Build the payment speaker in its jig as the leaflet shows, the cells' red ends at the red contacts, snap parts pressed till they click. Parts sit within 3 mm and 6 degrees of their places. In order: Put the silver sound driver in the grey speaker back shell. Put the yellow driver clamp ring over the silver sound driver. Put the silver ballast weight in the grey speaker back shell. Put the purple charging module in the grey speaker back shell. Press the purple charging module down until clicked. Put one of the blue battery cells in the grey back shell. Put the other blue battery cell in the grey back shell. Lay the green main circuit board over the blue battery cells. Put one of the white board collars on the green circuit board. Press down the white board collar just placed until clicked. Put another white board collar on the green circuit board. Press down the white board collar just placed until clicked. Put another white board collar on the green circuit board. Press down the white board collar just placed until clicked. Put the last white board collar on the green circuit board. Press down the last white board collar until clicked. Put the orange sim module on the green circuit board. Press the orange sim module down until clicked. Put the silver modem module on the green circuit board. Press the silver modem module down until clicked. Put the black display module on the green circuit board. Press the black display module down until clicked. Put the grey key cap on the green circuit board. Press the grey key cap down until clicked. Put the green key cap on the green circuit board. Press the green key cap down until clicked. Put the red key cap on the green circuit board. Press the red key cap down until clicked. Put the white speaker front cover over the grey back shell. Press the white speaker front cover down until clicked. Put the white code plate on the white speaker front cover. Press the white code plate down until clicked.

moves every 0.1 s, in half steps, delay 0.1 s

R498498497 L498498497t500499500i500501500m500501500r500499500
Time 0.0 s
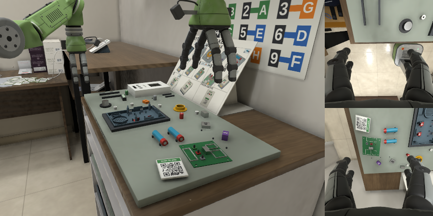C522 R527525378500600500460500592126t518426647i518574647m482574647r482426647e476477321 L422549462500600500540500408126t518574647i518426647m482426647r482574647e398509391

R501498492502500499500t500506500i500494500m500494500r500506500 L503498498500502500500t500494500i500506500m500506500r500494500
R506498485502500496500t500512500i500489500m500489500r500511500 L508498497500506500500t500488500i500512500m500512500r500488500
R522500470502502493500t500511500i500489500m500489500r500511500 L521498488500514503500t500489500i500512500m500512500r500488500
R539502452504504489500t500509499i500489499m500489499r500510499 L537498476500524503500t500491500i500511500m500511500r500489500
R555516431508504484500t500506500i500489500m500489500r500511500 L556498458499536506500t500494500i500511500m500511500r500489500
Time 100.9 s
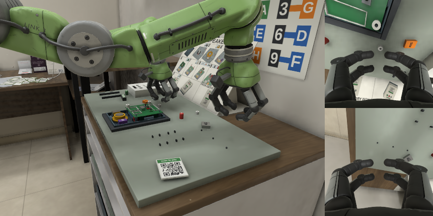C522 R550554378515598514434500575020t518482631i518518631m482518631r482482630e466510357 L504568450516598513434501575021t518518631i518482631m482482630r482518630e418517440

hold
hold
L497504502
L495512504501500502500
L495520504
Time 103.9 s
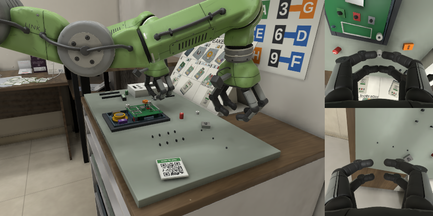C522 R550554378515598514434499575020t518482631i518518631m482518631r482482630e466510357 L500562440517598511445500584007t518512630i518489630m482494630r482506630e413517436

L451488399500538500500i500508496m500506496r500493496
L450498397500538500500t500494497i500509496m500507496
L454504406498536501500t500493496i500510494m500508495r500492495
L462510423498530501500i500511494m500509495
L472512445498522501500
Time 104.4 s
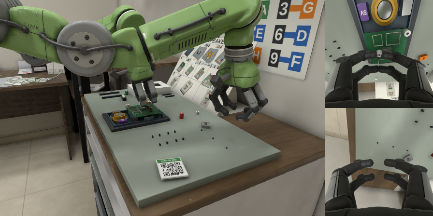C522 R550554378515598514434499575020t518482631i518518631m482518631r482482630e466510357 L489562415520598505474500597006t518512630i518489630m482494629r482506630e404520430

L481512466498514501500t501495498i500508497m500506497r500494497
L489508483t501497499i500505498m500503499r500497499
hold
L497500500t500497498m500503498r500497498
hold
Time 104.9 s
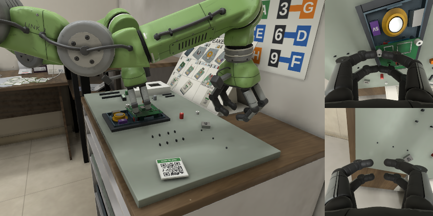C522 R550554378515598514434499575020t518482631i518518631m482518631r482482630e466510358 L487564409519598504480500598007t519512631i518489631m482494630r482506630e403521428

hold
hold
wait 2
L498500501500502497500
L501502502501502494500
L500506500
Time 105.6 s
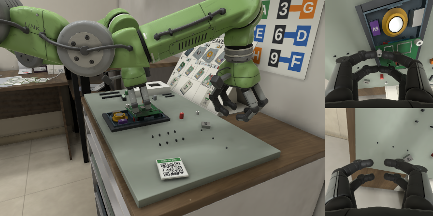C522 R550554378515598514434499575020t518482631i518518631m482518631r482482630e466510357 L487564410520598504481500598007t519512631i518489631m482494630r482506630e402522429

L498508501
L498510501
L498508501i500504498m500503499r500497499
L498506501t500499500i500501500m500501500r500499500
L498504501t500501500i500499500m500499500r500501500
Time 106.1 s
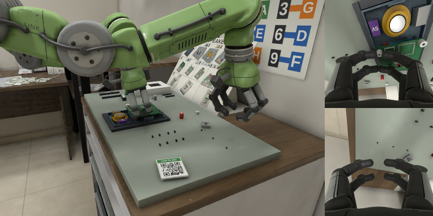C522 R550554378515598514434500575020t518482631i518518631m482518631r482482630e466510358 L488567410522598504481500598007t519512631i518489631m482494630r482506630e402523429

Lt500502500i500499500m500499500r500501500
Lt500503500i500498500m500498500r500502500
L497500502t500503500m500497499r500503499
Lt500505500i500495499m500493499r500507499
Lt500505500i500497499m500493500r500508500
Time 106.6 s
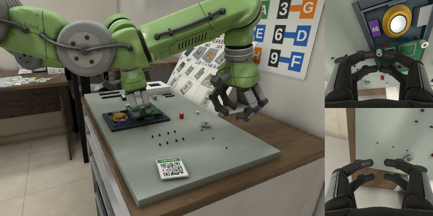C522 R550554378515598514434499575020t518482631i518518631m482518631r482482630e466510358 L488567410522598504481500598013t519515630i518486631m482491630r482509630e401523429

Lt500505501m500494501r500506501
Lt500503501
L497492500t500498500
L497486500
L497484500t500497500
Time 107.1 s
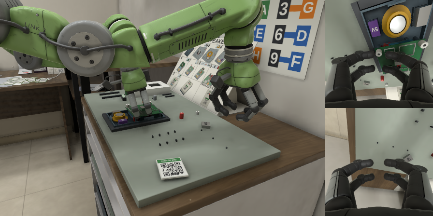C522 R550554378515598514434500575020t518482631i518518631m482518631r482482630e466510358 L488566410522598504481500598019t519519630i518484630m482484630r482516630e402523429

L498486501t500496500i500503500m500502500r500498500
L498488501t500495500i500505500m500505500r500495500
Lt500495500
Lt500496500i500505500m500505500r500495500
L498500501501500502500t500497500i500505500m500505500r500495500
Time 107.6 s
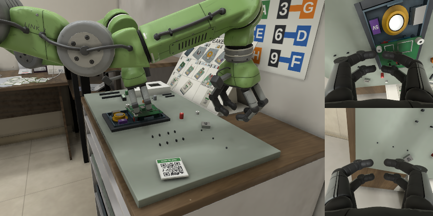C522 R550554378515598514434499575020t518482631i518518631m482518631r482482630e466510358 L488564410522598504481500598009t519513630i518487631m482488630r482512630e402522429

Lt500497500i500505500m500505500r500495500
L498500501500500503500t500497500i500505500m500505500r500495500
Lt500496500i500505500m500504500r500496500
L498500501t500496500i500503500
L497502500t500500499i500501499m500502499r500498499
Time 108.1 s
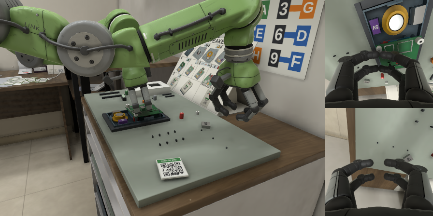C522 R550554378515598514434499575020t518482631i518518631m482518631r482482630e466510358 L488564410520598504481500598000t519508631i518494631m482493631r482507631e403521428

L497506500t500498498i500504497m500505497r500495497
L496510501i500505497
L495512504
L494522502t500496499i500507497m500508496r500492496
L492532503t500494497i500510495m500512493r500488493
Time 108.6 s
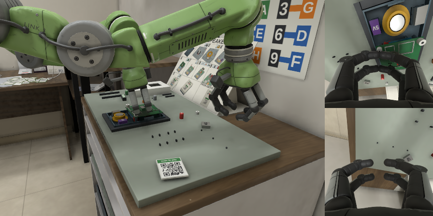C522 R550554378515598514434500575020t518482631i518518631m482518631r482482630e466510358 L488566409520598504481500598000t519507629i518495629m482494631r482506631e403522428

L492538503
L491540505
L491540505
hold
hold
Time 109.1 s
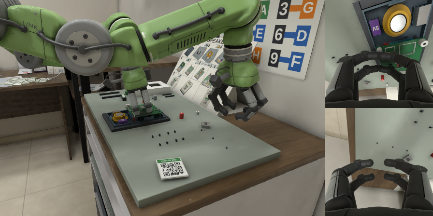C522 R549554378515598514434500575020t518482631i518518631m482518631r482482630e466510358 L488567409520598503481501598000t519507626i518495626m482494631r482506631e403522428

R499500508 L492522503
R498500520 L495506504
R491498540 L497490510502498499500
R485496562499502498500 L498474520500494497500t500495499m500511493r500489493
R478496589 L498456542500488497500t500500499i500503498m500504496r500496496
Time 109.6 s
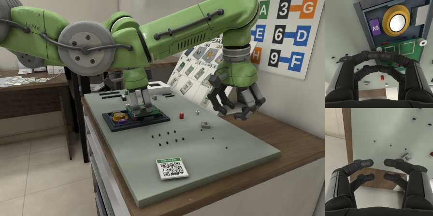C522 R549554384515598513434500575020t518482631i518518631m482518631r482482630e465511361 L488565410519598504480500598000t519507629i518496629m482494631r482506631e403521429

R474496607 L497450564500484497500t500509501i500490501m500492499r500508499
R473500618 L498454588502476499500t500516501i500481501m500483500r500517500
R474508622 L503462607500470500500t500515502m500483501r500517501
R476522621 L504478619500468500500t500509500i500488501
R477536613e499498531 L504492622500466500500t500503500e504486535
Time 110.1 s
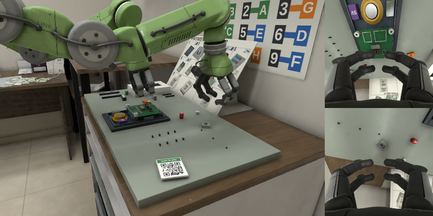C522 R542555413515598512434501575020t518482631i518518631m482518631r482482630e464509375 L488554432519598507461501592027t519522631i518480630m482479630r482520630e404519436

R479548596 L503498620501466502500e506486533
R481550576e501492540 L502498613503468500500e513492533
R486542550 L501498596502474499500e515498526
R493528526 L501496576502478499500e513494523
R495516507 L499500547503486500500
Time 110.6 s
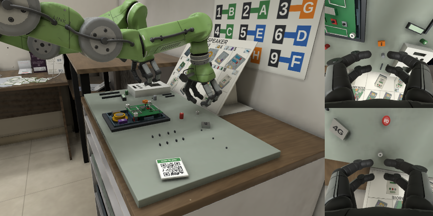C522 R538567433515598512434501575020t518482631i518518631m482518631r482482630e463509384 L489554461516598512438501578031t519524631i518477631m482476631r482524631e405516444

L500498526503492500500
hold
L498498501
hold
hold
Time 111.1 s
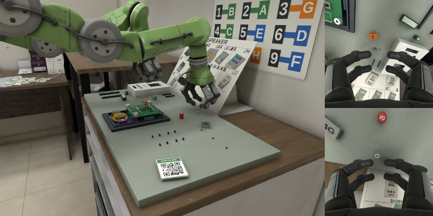C522 R538568434515598513434500575020t518482631i518518631m482518631r482482630e463509384 L488554466515598514434500575031t519524631i518477631m482476631r482524631e406516445

hold
hold
R499500498
L498500497
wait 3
R498504494
R498510491
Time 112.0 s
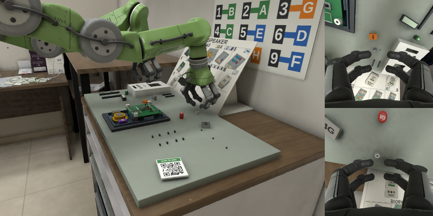C522 R538569434515598513434500575020t518482631i518518631m482518631r482482630e463509383 L488554466515598514434500575031t519524631i518477631m482476631r482524631e406516445

R498520494
R498524497
R498520497
R498514497
R499506498
